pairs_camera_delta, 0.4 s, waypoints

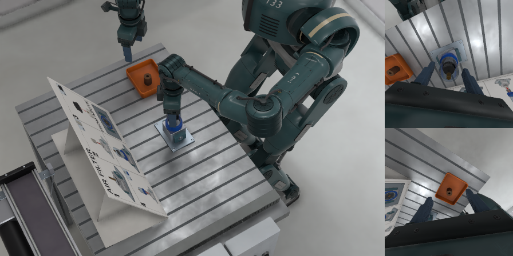R -181 -248 1888, -1 57 82, 29 -79 54, 80. L -55 -44 1803, -1 56 83, -5 83 -56, 66. Base. Camera 1575, 0 -56 -83

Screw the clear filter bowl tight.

R: position x=+0 y=+0 z=+0 | L: position x=+25 y=-42 z=-57 rotation rx=+0.0 ry=+0.1 rz=-0.1 grip=+14 | base forward=+0 left=+0 turn_left=+0.0
